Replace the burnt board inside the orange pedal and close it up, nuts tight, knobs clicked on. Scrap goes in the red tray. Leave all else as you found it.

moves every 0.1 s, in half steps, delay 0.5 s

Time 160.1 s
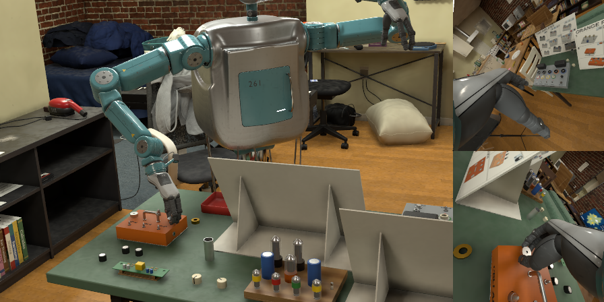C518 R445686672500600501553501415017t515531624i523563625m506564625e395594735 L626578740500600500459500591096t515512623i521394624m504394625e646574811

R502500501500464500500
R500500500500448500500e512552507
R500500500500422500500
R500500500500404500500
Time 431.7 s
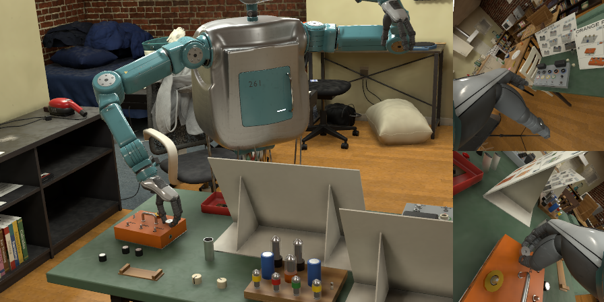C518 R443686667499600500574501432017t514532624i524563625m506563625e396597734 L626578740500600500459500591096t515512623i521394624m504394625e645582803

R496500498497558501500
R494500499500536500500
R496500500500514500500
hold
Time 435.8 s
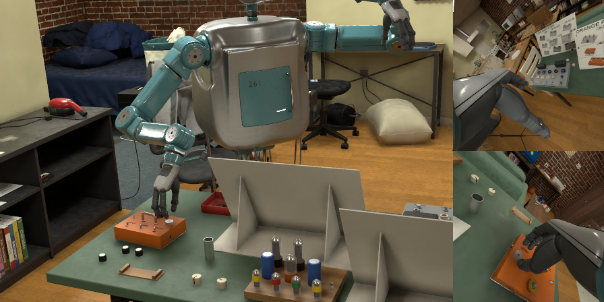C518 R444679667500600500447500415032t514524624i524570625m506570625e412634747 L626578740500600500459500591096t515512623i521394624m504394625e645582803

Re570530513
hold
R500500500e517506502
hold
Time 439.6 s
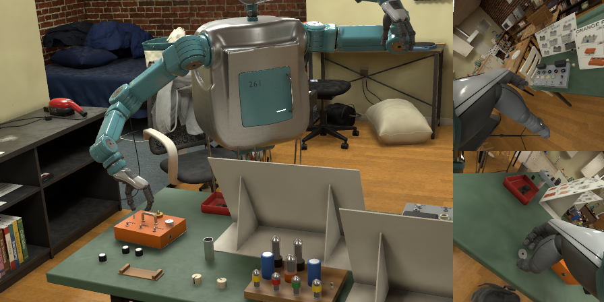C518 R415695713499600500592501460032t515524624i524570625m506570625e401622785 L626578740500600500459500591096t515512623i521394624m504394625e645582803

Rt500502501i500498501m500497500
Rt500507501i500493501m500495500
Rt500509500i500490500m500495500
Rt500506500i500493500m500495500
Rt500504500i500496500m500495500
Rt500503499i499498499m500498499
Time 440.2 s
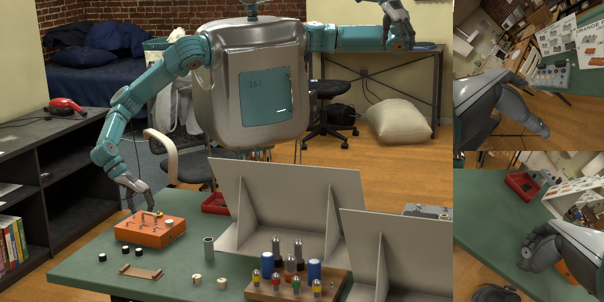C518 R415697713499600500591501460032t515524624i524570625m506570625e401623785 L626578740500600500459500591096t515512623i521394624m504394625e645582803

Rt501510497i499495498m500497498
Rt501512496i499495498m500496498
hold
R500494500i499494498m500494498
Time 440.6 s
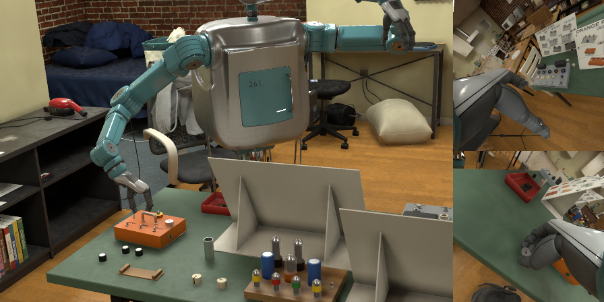C518 R415697713499600500591501460019t515530625i524562626m506565626e401623785 L626578740500600500459500591096t515512623i521394624m504394625e645582803

R500486500t500511497i499493498
R500476500
R500470500
R500470500t501512497
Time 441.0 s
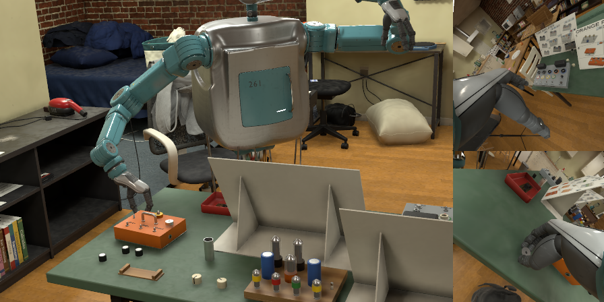C518 R415697714499600500591501460017t516532624i524562625m506565625e401623785 L626578740500600500459500591096t515512623i521394624m504394625e645582803

R500476500
R500486500
hold
hold
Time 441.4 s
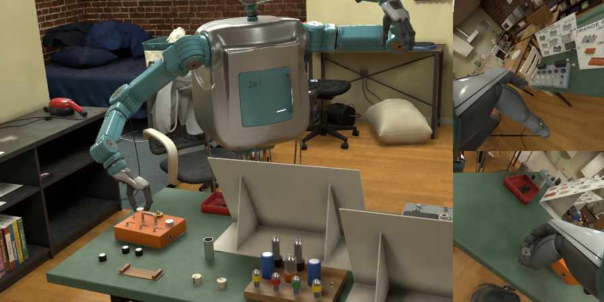C518 R415693714499600500592501460016t515532624i525561625m506565625e400621786 L626578740500600500459500591096t515512623i521394624m504394625e645582803

hold
hold
R500476500
R501450498501496498500
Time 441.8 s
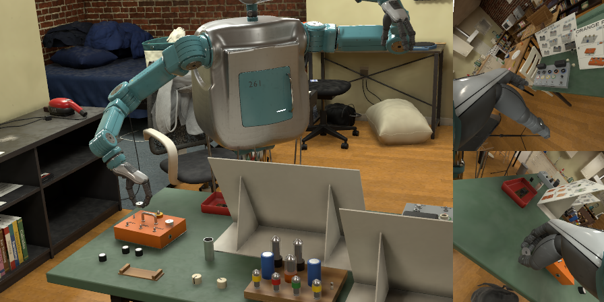C518 R415689714499600500591501460016t515532624i525561625m506565625e399619787 L626578740500600500459500591096t515512623i521394624m504394625e645582803

R501434489501482498500
R502434476500464500500e478480456
R503458461500438500500t502513496i498493498m500493497e479490413
R504484447502416501500t503515495i498492498m500492497
R504496438502406501500
R506498439500408500500
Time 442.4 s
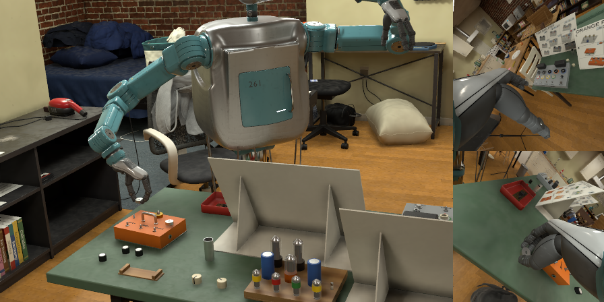C518 R415684713499600500592501461016t515532624i525561625m506565625e398617787 L626578740500600500459500591096t515512623i521394624m504394625e645582803

R503498449500418500500t501515495
R501498457500430500500
R500500462500436500500
R500502462500438500500
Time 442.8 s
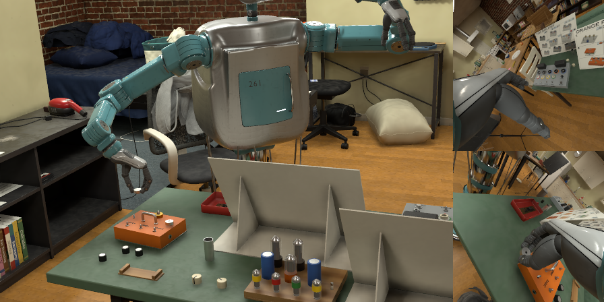C518 R416675704499600500599501512016t516532624i524561626m507564625e393612762 L626578740500600500459500591096t515512623i521394624m504394625e645582803

R501502460500436500500
R506502460499438502500
R507506465499446502500e538510450
R505510473500458500500e528498461
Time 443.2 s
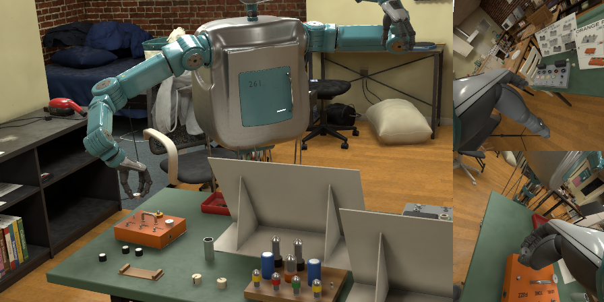C518 R416675693500600500576500565016t516532624i524561626m507564625e397606739 L626578740500600500459500591096t515512623i521394624m504394625e645582803

R501508485500478500500e516496479
hold
hold
hold
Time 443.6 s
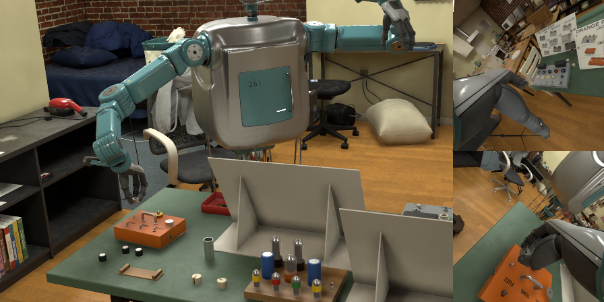C518 R417675685500600500539500592016t516532624i524561626m507564625e406610726 L626578740500600500459500591096t515512623i521394624m504394625e645582803

hold
hold
hold
hold
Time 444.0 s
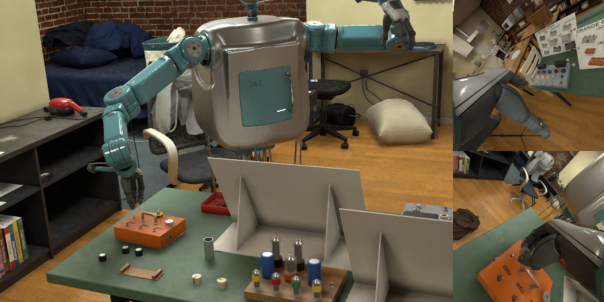C518 R417676683500600501526500597016t516532624i524561626m507564625e408610723 L626578740500600500459500591096t515512623i521394624m504394625e645582803

hold
R495512502
R487524502e502498496
R487526502e502498496
R492520502
R497520501t500514495i498491497
R499518502
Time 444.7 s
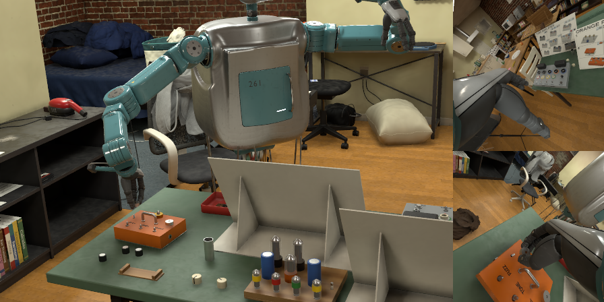C518 R416677683500600500526500597016t516532624i524561626m507564625e408610724 L626578740500600500459500591096t515512623i521394624m504394625e645582803

R500514500
R500514500
hold
hold
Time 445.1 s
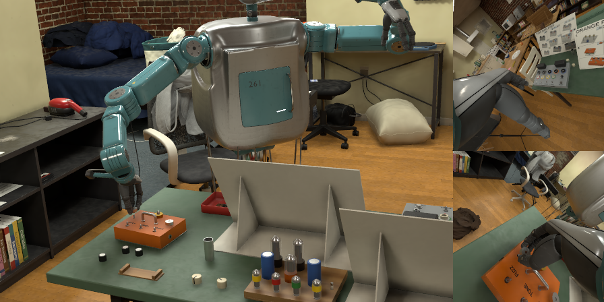C518 R414682683500600500526500597016t516532624i524561626m507564625e409611723 L626578740500600500459500591096t515512623i521394624m504394625e645582803

hold
R498500499499544502500
R497500501499588502500t501513497i499493498m499493498
R496500503498606499500t501512497
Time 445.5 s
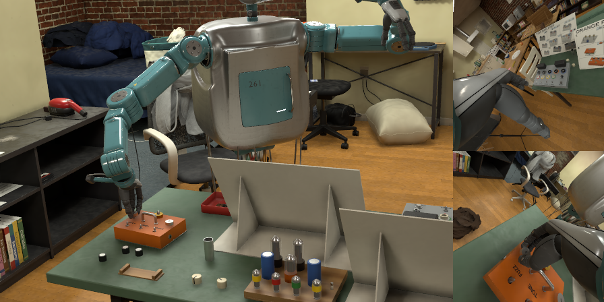C518 R414685683500600501526500597016t515532624i524561626m507564625e410612722 L626578740500600500459500591096t515512623i521394624m504394625e645582803

R498500504498606499500m499494498
R499498502498598499500e448466554
R499498502498586499500t502511497i498494498
R499498502500578500500t503511497e457446541
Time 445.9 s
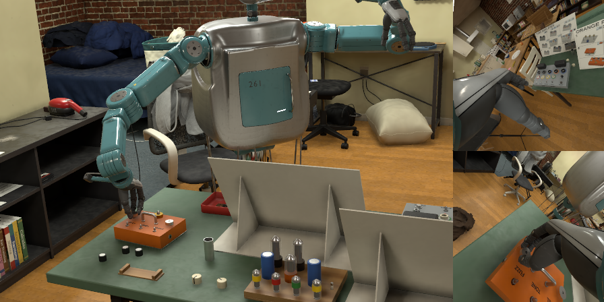C518 R414685683499600500554500584016t515532624i524561626m506564625e408612725 L626578740500600500459500591096t515512623i521394624m504394625e645582803

R499498502500570500500
R499498502500562500500
R501500503498558499500e477480542
R503502504498572499500e478510574
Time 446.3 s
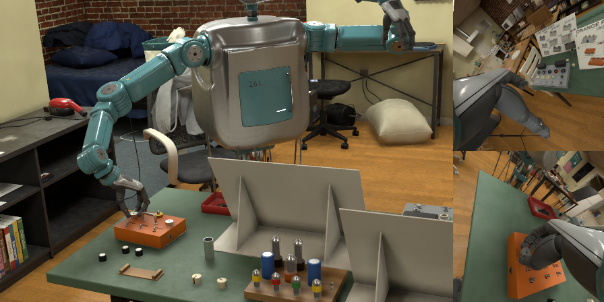C518 R414685684499600500596501528016t514532624i525561626m506565625e398606736 L626578740500600500459500591096t515512623i521394624m504394625e645582803

R500500504500592500500e479522600
R498498504500588500500e486516588
R499498502498566499500
R499500502500550500500
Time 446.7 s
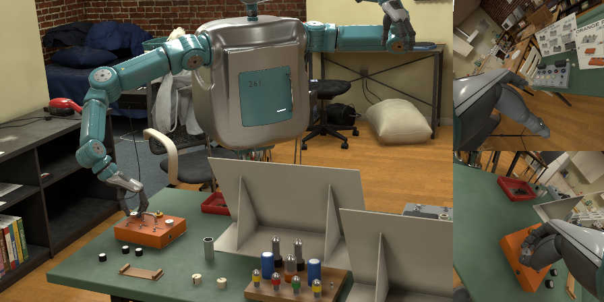C518 R415685684499600500598501481016t514532624i524561626m505564625e392597743 L626578740500600500459500591096t515512623i521394624m504394625e645582803

R499500502500546500500
R501500503500544500500e493468501
R503500504500542500500t502509497i498491497e498496517
R503498504500542500500e505536541
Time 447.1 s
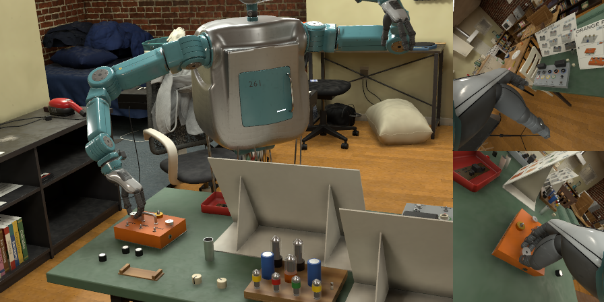C518 R415685685499600500571501430016t514533624i524562626m505566626e389599759 L626578740500600500459500591096t515512623i521394624m504394625e645582803

R501498503500544500500e516574566
R501500503499544502500
R502500501499544502500
R502500501500562500500
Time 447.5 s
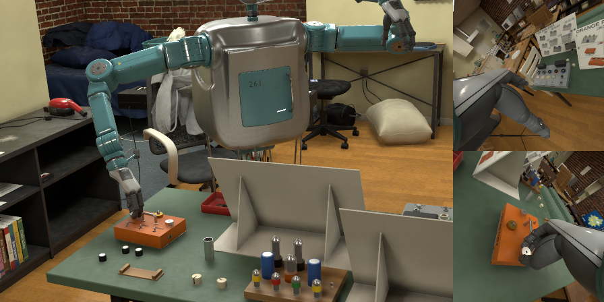C518 R415685685499600501545501411016t515533624i524562626m505566626e387594761 L626578740500600500459500591096t515512623i521394624m504394625e645582803

R502500501500588500500
R503498499500604500500
R503498499499610502500
R503498499499610502500
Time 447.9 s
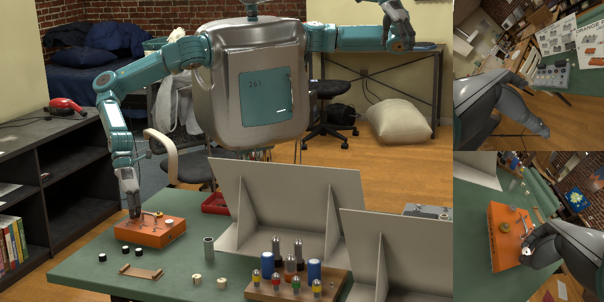C518 R415685685499600500514500401016t515533624i524562626m505565626e392610773 L626578740500600500459500591096t515512623i521394624m504394625e645582803

R503498499500608500500
R502498496502608501500e592556418
R502498496502608501500
R503498499501576503500
